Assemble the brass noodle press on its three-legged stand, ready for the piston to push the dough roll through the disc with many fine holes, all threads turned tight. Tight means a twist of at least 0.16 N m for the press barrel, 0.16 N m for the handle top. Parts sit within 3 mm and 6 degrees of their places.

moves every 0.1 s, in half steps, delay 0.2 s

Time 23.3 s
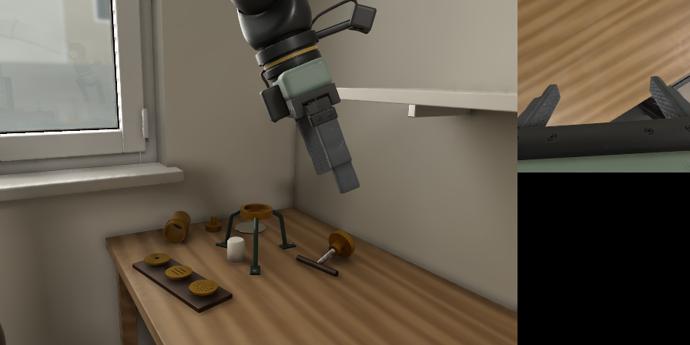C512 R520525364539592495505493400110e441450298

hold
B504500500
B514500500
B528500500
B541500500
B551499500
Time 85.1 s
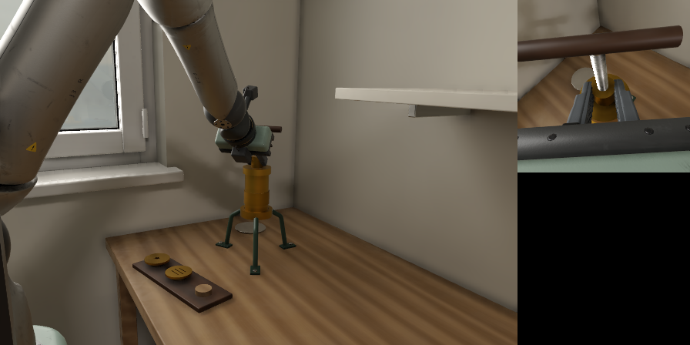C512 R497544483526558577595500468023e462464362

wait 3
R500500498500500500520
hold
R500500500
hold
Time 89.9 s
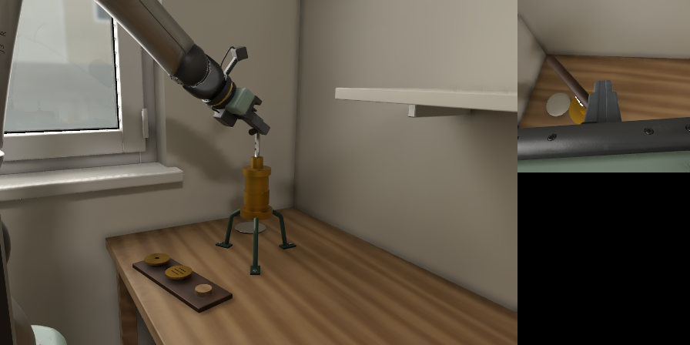C512 R500525473564557551563500422000e426452370

R465502545
R479500554e531510531
R499500558e541514535
R517502554
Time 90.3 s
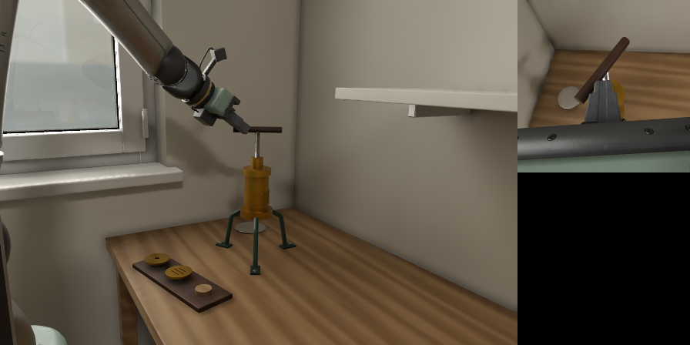C512 R491525477564557551563500422000e425452372

R531502547
R543502537
R554502519
R558500503
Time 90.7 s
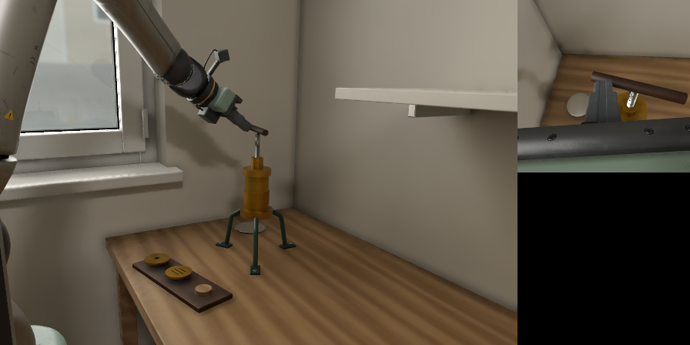C512 R492525490564558551563500422000e434456380

R556500485
R549500471
R535500457
R523500446
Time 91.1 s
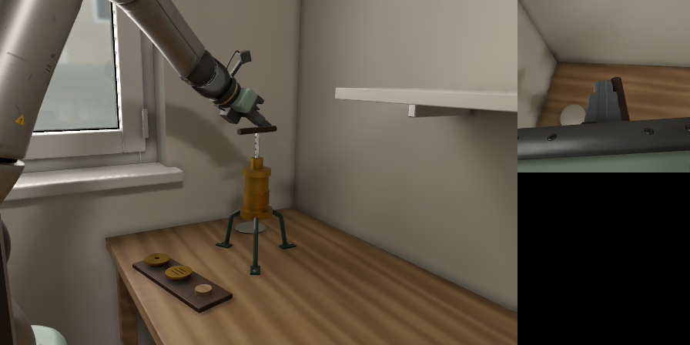C512 R504526492564558551563500422000e439458382

R505502442
R489502444
R473502451
R459502463
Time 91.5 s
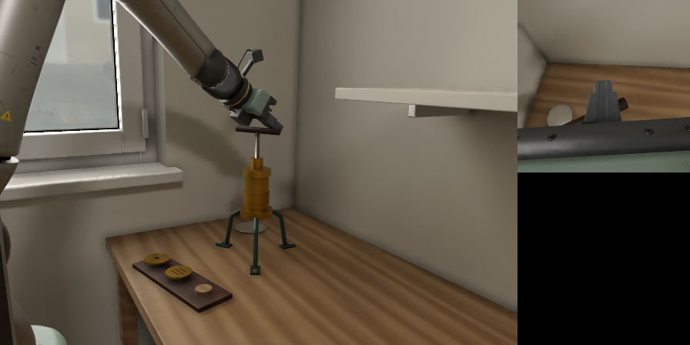C512 R509525481564557552563500422000e435455376

R446502479
R442502493
R450502509
R458502519
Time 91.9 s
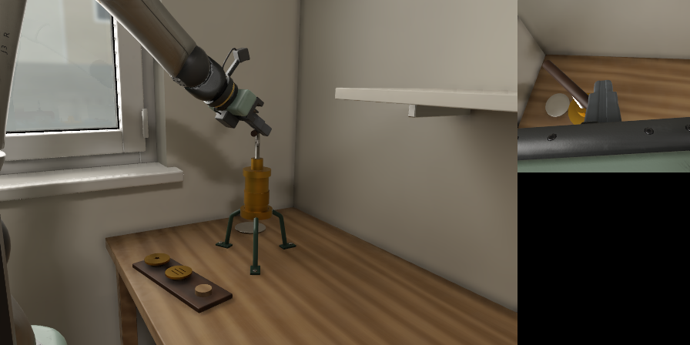C512 R501525473564557551563500422000e426452370

R468502523
R475502526
R485500526
R487500526
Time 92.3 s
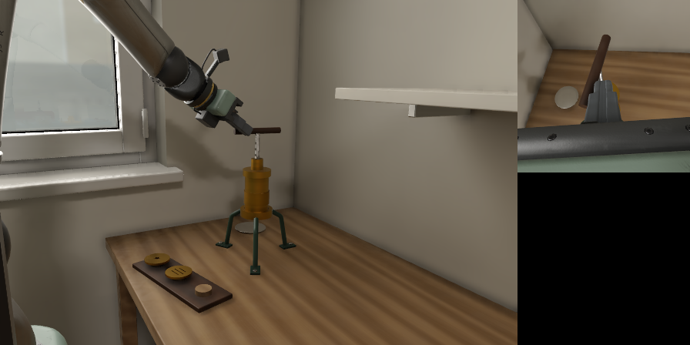C512 R492526475564557551563500422000e424452370

R489500526
R492500524
R492500520
hold
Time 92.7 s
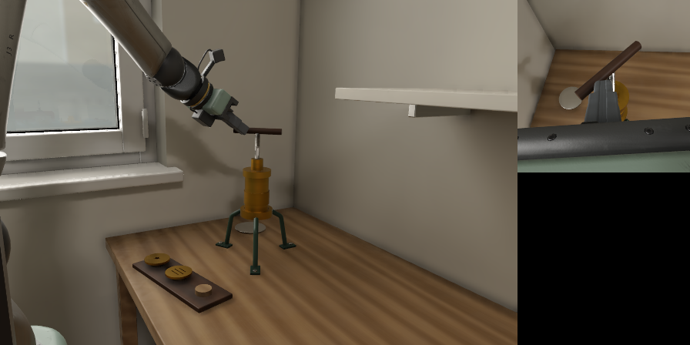C512 R490526479564558550562500421000e426453373

hold
R494496498
R492484484502496500510
R483458468502498500508
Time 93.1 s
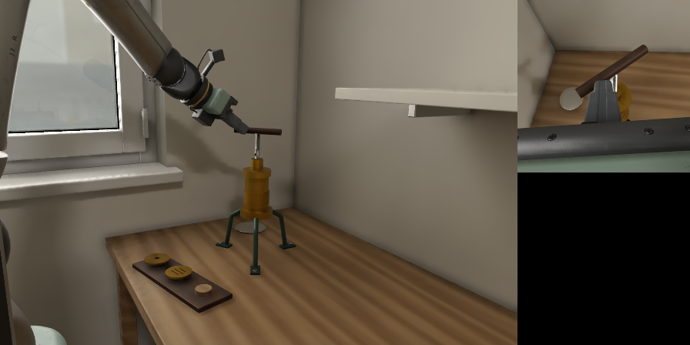C512 R490526480565558550561499421000e427453374

R469436459500498500540
R453434459500500500540
R451442461500500500540
R461458469500500500531
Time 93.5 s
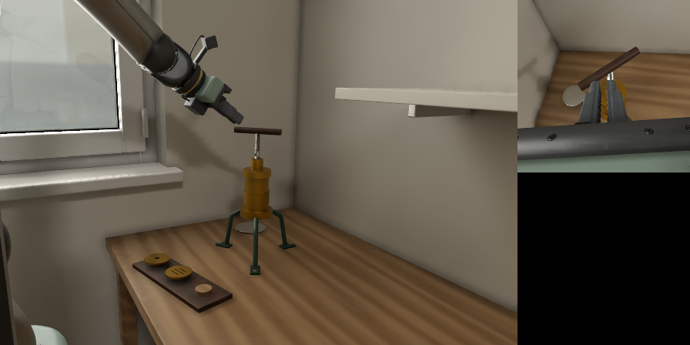C512 R485517475564557552563500422020e418451366

R472474477e460502475
R488490490
R498496496
R500500500
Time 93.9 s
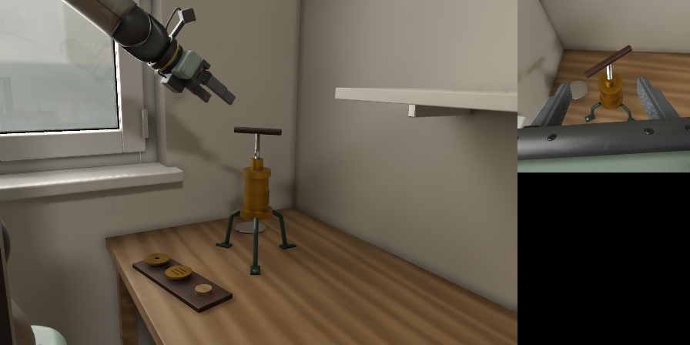C512 R476508468564557552563500422079e406450356

hold
hold
hold
hold
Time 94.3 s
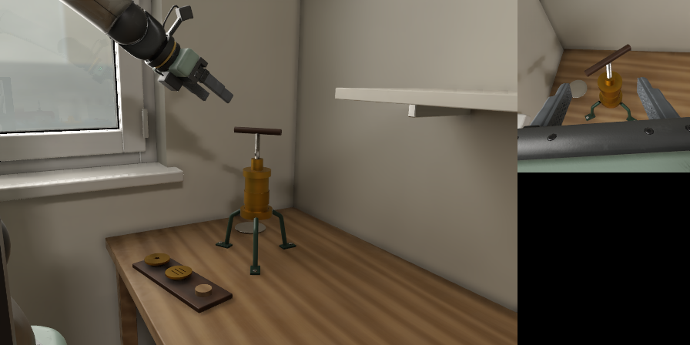C512 R476507467564557552563500422079e405450356

hold
hold
hold
hold
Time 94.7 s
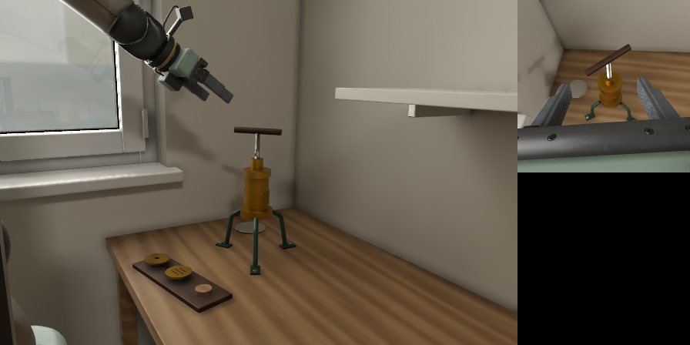C512 R476507467564557552563500422079e405450356

hold
hold
hold
hold
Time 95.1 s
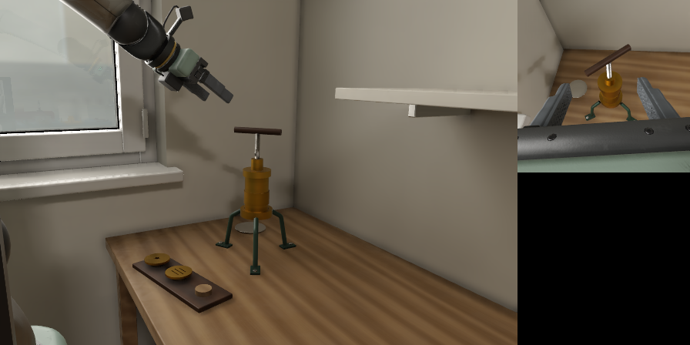C512 R476507467564557552563500422079e405450356

done
